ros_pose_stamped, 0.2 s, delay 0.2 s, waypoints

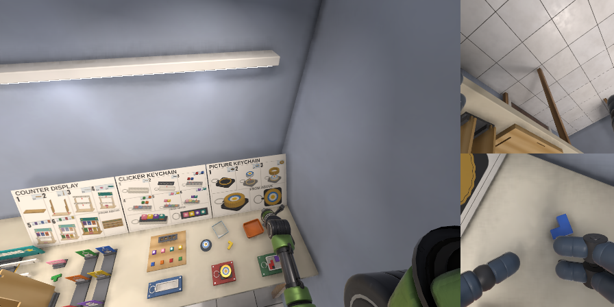R 506 -321 858, 26 -46 -85, -87 -50 0, 27, tips 0 -23 129, 12 21 130, -12 22 131. L 93 581 976, 1 34 -94, -74 63 22, 126, tips 0 75 145, 12 -74 147, -12 -74 147. Base. Camera 112 -14 1751, 71 -13 -69, -18 -98 0
right_pose: {position: {x: 0.5060, y: -0.3207, z: 0.8585}, orientation: {x: 0.832, y: -0.482, z: 0.237, w: 0.136}}
right_gripper: {position: 0.0273}
right_thumb: {thumb_x: 0.0000, thumb_y: -0.0228, thumb_z: 0.1293}
right_index: {index_x: 0.0115, index_y: 0.0211, index_z: 0.1302}
right_middle: {middle_x: -0.0115, middle_y: 0.0220, middle_z: 0.1308}
left_pose: {position: {x: 0.0927, y: 0.5813, z: 0.9763}, orientation: {x: -0.401, y: 0.900, z: 0.154, w: 0.073}}
left_gripper: {position: 0.1261}
left_thumb: {thumb_x: 0.0000, thumb_y: 0.0752, thumb_z: 0.1454}
left_index: {index_x: 0.0115, index_y: -0.0741, index_z: 0.1465}
left_middle: {middle_x: -0.0115, middle_y: -0.0741, middle_z: 0.1465}
base: {forward: 0.0000, left: 0.0000, turn_left: 0.000}

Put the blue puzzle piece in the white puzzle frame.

right_pose: {position: {x: 0.5173, y: -0.3617, z: 0.8391}, orientation: {x: 0.832, y: -0.482, z: 0.237, w: 0.137}}
right_thumb: {thumb_x: 0.0000, thumb_y: -0.0222, thumb_z: 0.1292}
right_index: {index_x: 0.0115, index_y: 0.0214, index_z: 0.1301}
right_middle: {middle_x: -0.0115, middle_y: 0.0218, middle_z: 0.1302}
left_pose: {position: {x: 0.0923, y: 0.5812, z: 0.9763}, orientation: {x: -0.401, y: 0.901, z: 0.148, w: 0.071}}
base: {forward: -0.0001, left: 0.0000, turn_left: 0.000}
